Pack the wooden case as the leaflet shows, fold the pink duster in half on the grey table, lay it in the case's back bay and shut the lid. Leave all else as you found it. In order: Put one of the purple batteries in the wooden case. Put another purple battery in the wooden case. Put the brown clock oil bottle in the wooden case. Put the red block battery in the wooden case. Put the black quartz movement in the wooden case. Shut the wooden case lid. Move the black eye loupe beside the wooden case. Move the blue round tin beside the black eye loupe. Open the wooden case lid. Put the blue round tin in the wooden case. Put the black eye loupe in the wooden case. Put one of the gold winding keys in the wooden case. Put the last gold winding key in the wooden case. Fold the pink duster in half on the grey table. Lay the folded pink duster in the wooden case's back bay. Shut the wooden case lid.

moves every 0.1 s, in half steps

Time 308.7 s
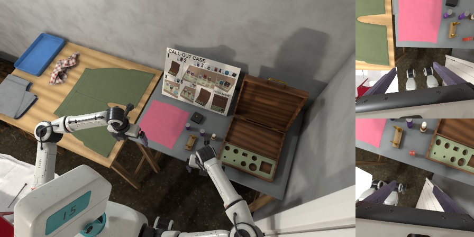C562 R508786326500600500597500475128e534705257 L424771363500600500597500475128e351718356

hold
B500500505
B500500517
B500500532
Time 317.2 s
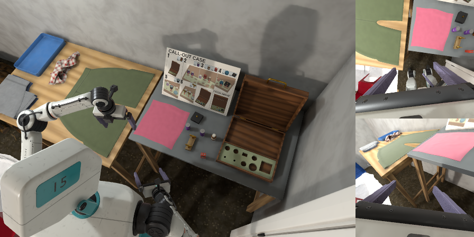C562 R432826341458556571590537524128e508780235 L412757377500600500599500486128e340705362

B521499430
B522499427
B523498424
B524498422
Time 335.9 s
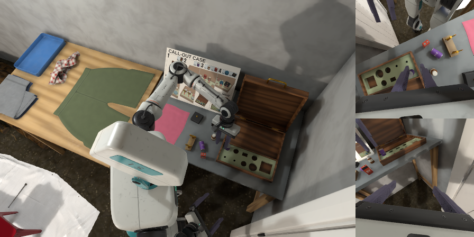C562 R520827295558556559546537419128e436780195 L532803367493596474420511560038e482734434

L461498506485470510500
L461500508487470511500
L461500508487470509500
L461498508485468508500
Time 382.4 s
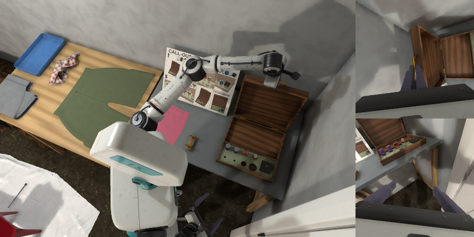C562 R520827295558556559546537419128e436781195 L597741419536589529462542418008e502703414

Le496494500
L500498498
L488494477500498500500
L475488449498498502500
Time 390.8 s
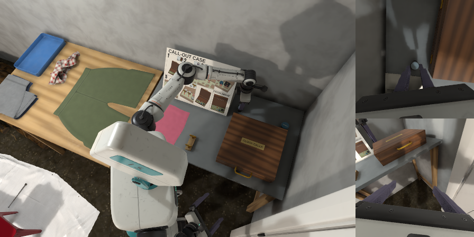C562 R520827295558556559546537419128e436780195 L566809427500600500484500401031e492729429

hold
hold
hold
L500508500
L500522498
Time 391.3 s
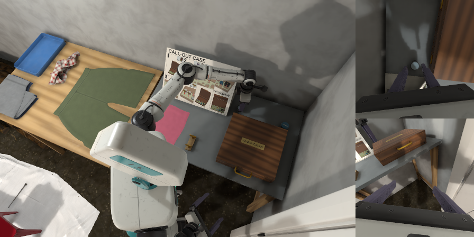C562 R520827295558556559546537419128e436780195 L566810427500600500484500401048e492730429

L500532498
L500532498
L500524500
hold
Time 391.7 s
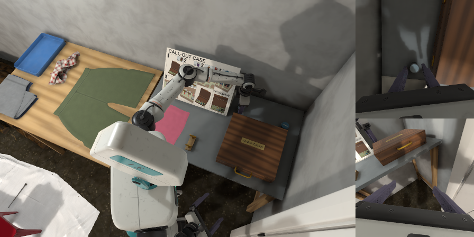C562 R520827295558556559546537419128e436780195 L566816427500600500484500401048e493732428

L500502500
hold
hold
hold
L500500500498500500460
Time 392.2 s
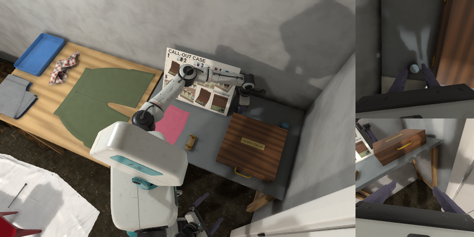C562 R520827295558556559546537419128e436780195 L566816427500600500484500401048e492732428

L500500500498500500460
L500500500500500500460
L500500500500500500463
L500494500
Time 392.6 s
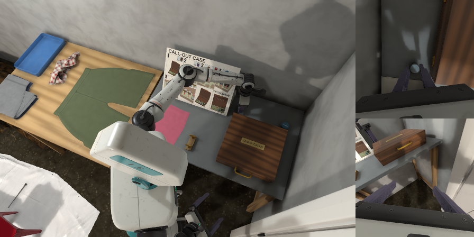C562 R520827295558556559546537419128e436780195 L566816427500600500484500401034e492733428

L500470500
L496442498
L485420490500504500500e482462516
L472412481500508500500e472456519
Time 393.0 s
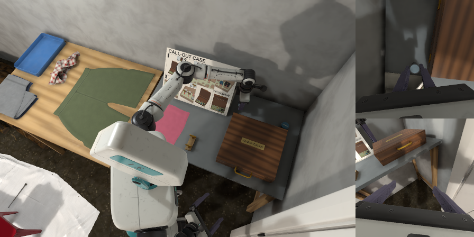C562 R520827295558556559546537419128e436780195 L565808427501600500484500401034e490728430

L451426465500512500500
L431448452500516502500
L419470445500518502500
L414492441500518502500
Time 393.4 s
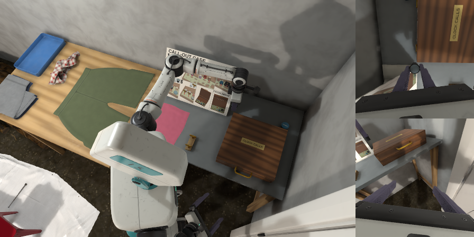C562 R520826295558556559546537419128e436781195 L551793417502600501472501404034e478723437

L414510441500520502500
L421528445500518502500
L444560462498512504500
L470586479498506502500e492516501
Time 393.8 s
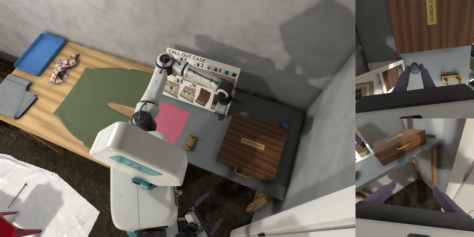C562 R520826295558556559546537419128e436780195 L535799406501600501460501408034e468726440

L489586491
L496570496500502500500
L500548500
L502530500
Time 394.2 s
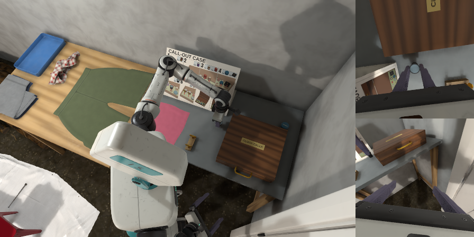C562 R520827295558556559546537419128e436780195 L534815404500600501459501409034e470729440

L500514500
hold
hold
L500500500500500500510
hold
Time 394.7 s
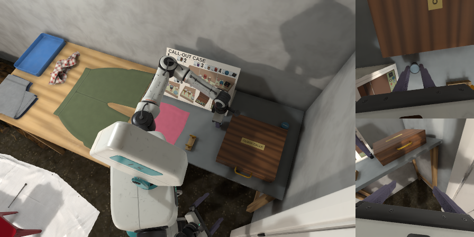C562 R520827295558556559546537419128e436780195 L534816404501600501459501409034e470729440

hold
hold
L500484500
L500456500500498500500
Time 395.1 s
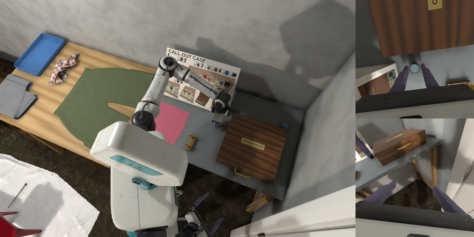C562 R520827295558556559546537419128e436780195 L534815404501600501459501409044e470729440

L500434500500488500500
L500428500500474500500
L500438500500468500500
L500454500500464502500
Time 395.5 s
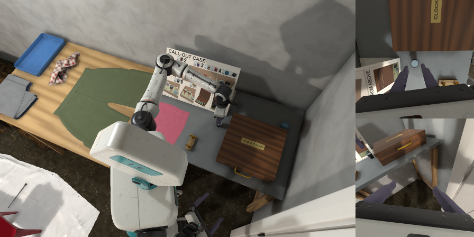C562 R520827295558556559546537419128e436780195 L533802404501600501471501404044e468726441

L500468500498462502500
L500476500498464500500
L500480500500464500500e498486500
L500484500500464500500
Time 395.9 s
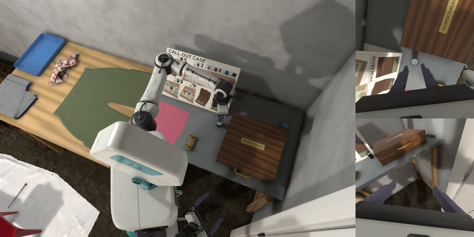C562 R520827295558556559546537419128e436780195 L533795404501600500499500400044e467724441

L500486500500464500500
L500488500500464500500
L500490500500464500500
L500492500500464500500
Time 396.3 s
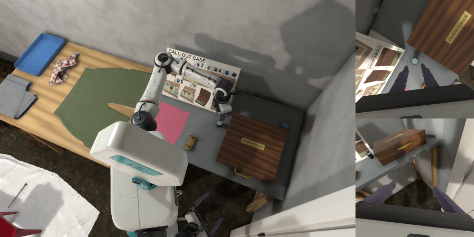C562 R520827295558556559546537419128e436780195 L533792404501600501530500405044e467723441

L500492500500464500500
L500494500500464500500
L500494500498464500500
L500496500498462500500
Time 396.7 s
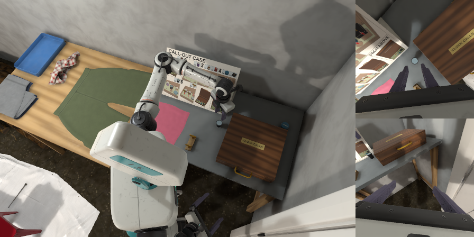C562 R520827295558556559546537419128e436780195 L533790404501600500555500417044e467723441

L500496500500462500500
L500498500500464502500
L500498500500464500500
L500498500500464500500
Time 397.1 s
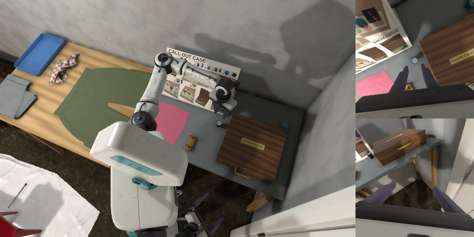C562 R520827295558556559546537419128e436780195 L533790404500600500577500436044e467723441

L500498500500464500500
L500500500500464500500
L500500500500464500500e498490500
L500498500500464500500
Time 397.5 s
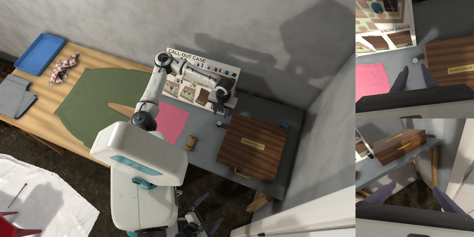C562 R520827295558556559546537419128e436781195 L533790404500600501590500457044e468722440

L500498500498464500500
L500500500498466500500
L500500500500468500500
L500500498500474500500
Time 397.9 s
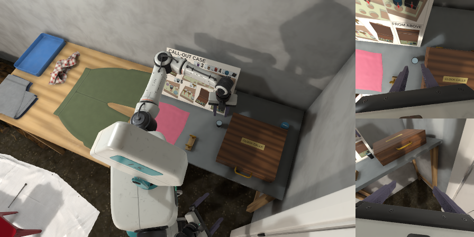C562 R520826295558556559546537419128e436781195 L533789404500600500598500482044e467722440

L500500498500484500500
hold
hold
L500502500500500500500 B500500499
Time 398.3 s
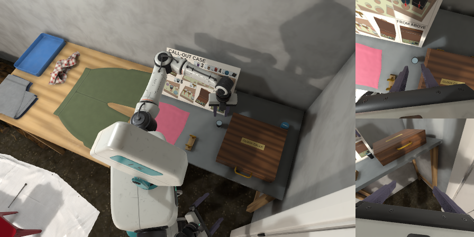C562 R520827295558556559546537419128e436781195 L533789404500600500600500493044e467722440

B500500489
B500500474
B500500464
R500500498 B500500467
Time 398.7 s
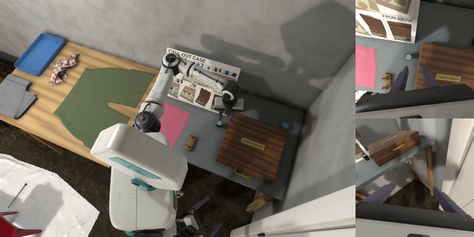C562 R519827289563556554539537416128e429781196 L541790396500600500599500485044e476722438

B500500481
R500500502
hold
hold
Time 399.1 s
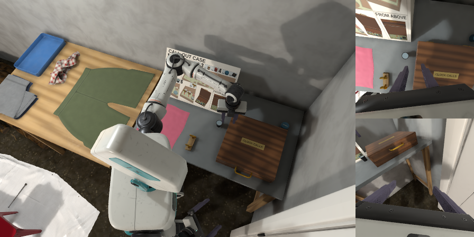C562 R518827287564556553537537415128e425781196 L543790395500600500599500483044e481722437

hold
L530500501504508496509
L562500505509516495500
L586500505513524493500
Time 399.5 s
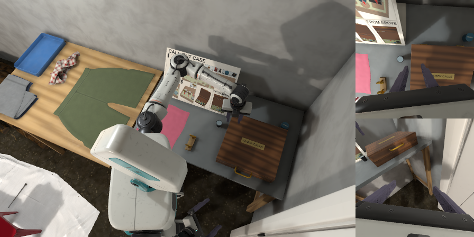C562 R518827287564556553537537415128e425781196 L552790395503600504597498475052e486722435

L602500505517528490500
L608498505517530488500e569488455
L610498506517530488500e561486454
L612498506518530486500
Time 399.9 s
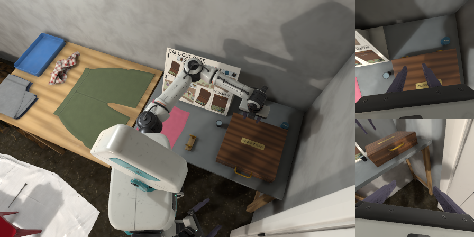C562 R518827287564556553537537415128e425781196 L575790396512598515588496453053e501720425

L612498504518530486500
L610498504517530488500
L610498504517530488500
L612496504518530486500e551506439
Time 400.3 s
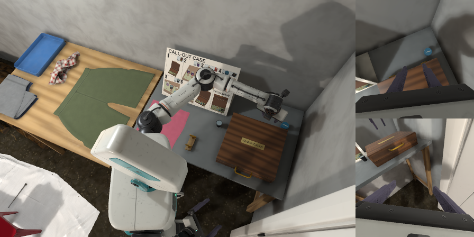C562 R518827287564556553537537415128e425781196 L600789397524594523575497434053e513721413

L612500506518530486500e545506436
L608512505517530488500e544518430
L596532502515526490500e538532430
L562562501509518491500e525542452
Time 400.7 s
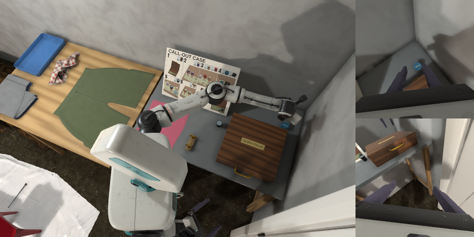C562 R518827287564556553537537415128e425780196 L619793398534590527562500421053e523725397

L530584503505508494500
L510582503502502496500
L504562500
L502534500
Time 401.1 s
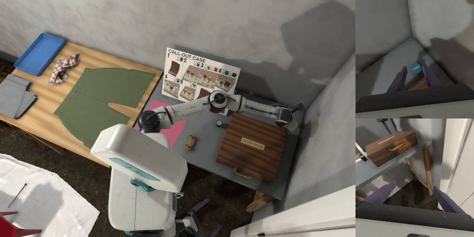C562 R518827287564556553537537415128e425781196 L623810398537589527559500419053e525734392

L500512500
hold
L500500502
hold
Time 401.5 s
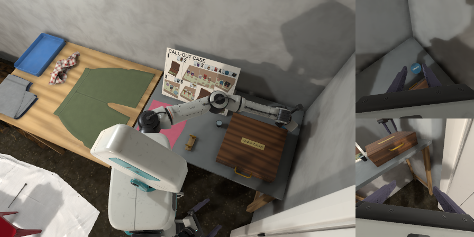C562 R518827287564556553537537415128e425781196 L623810398538588528559500419053e525735392

hold
hold
L506514501
L512526501
L508532501
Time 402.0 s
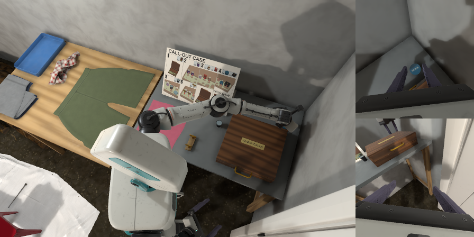C562 R518827287564556553537537415128e425781196 L624814398538589527559500419053e526738388

L504530500
hold
L500506500
hold
hold
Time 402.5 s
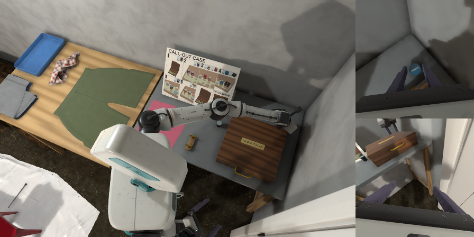C562 R518827287564556553537537415128e425780196 L625817398538588527559500419053e526740386

L500500500500502500460
L500500500500502500460
L500500500500500500460
hold
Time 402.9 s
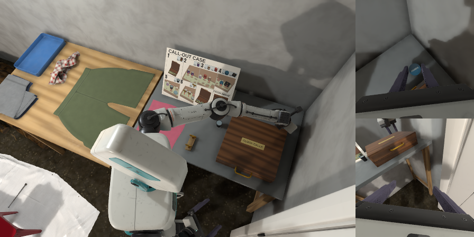C562 R518827287564556553537537415128e425781196 L625817398538589527558500419040e526740386

L500500500500500500460
L500500500500500498490
L500484500502500498490
L498456500500502500490
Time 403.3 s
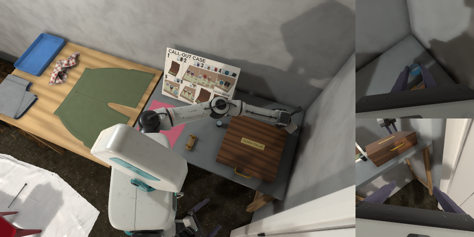C562 R518827287564556553537537415128e425781196 L625815398538588528558500419039e526739387

L490428499500506500500e489452551
L472412497500514500500e478436578
L452418495500522502500
L434438493498530502500
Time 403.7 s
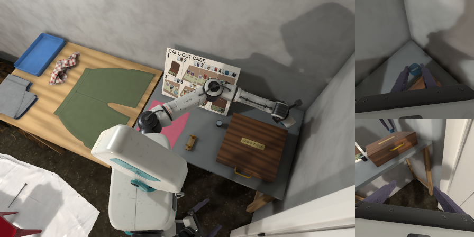C562 R518827287564556553538537415128e425781196 L619799397541588524550500413039e520727403

L425462490498534502500
L421482490500536502500
L419492489500538502500e430490573
L419498489500538502500e429492565
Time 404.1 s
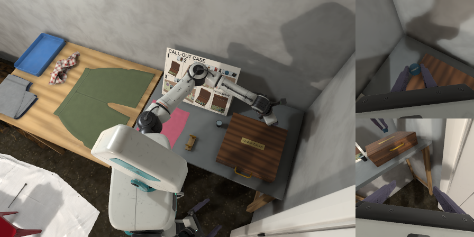C562 R518827287564556553538537415128e425781196 L600793395547588510522500402039e505723422

L419502489500538502500
L419502489500538502500
L419502489498538502500
L419500489500538502500
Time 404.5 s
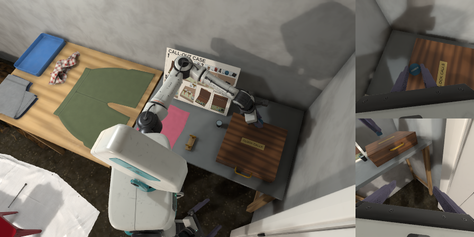C562 R518827287564556553538537415128e425781196 L582793393547588497493500400039e489724434

L419500489500538502500
L419500487500538502500
L419502489500538502500
L419502489500538502500
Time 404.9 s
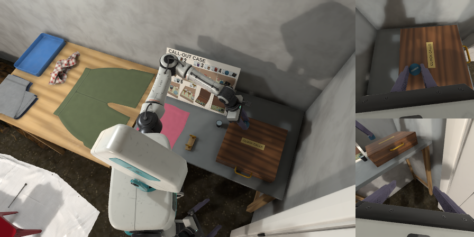C562 R518827287564556553538537415128e425781196 L564793390544588484465500406039e473726440

L419500489500538502500
L418500491500538500500
L416502491500538500500
L415502489498538502500
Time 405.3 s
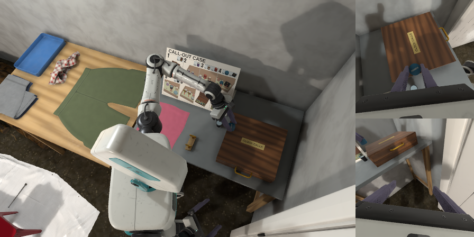C562 R518827287564556553538537415128e425781196 L548793388539588474443501418039e456728443

L417504489500536502500
L416510491500536502500e436510493
L426532492500534502500e446512494
L448568494500524502500e470508497
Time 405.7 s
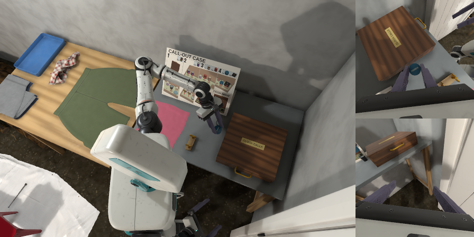C562 R518826287564556553538537415128e425781196 L529799386529588463422500438039e442730442

L468588497500514502500
L486584501500506500500
L498566502
L500542500
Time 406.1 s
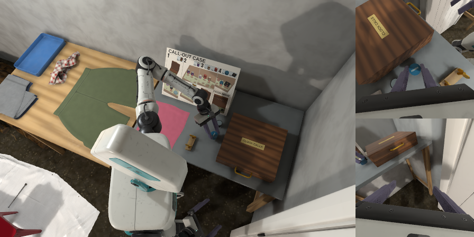C562 R518827287564556553537537415128e425781196 L526815386527588462419499442039e444730442

L500524500
hold
hold
L500500500500500500510
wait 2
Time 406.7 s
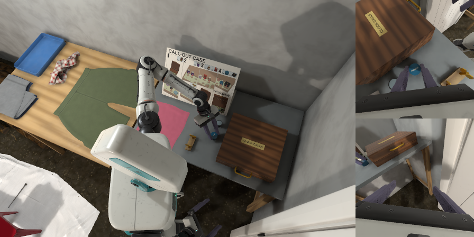C562 R518827287564556553537537415128e425781196 L526817386527588462419500441039e445730442

hold
hold
hold
L500496500
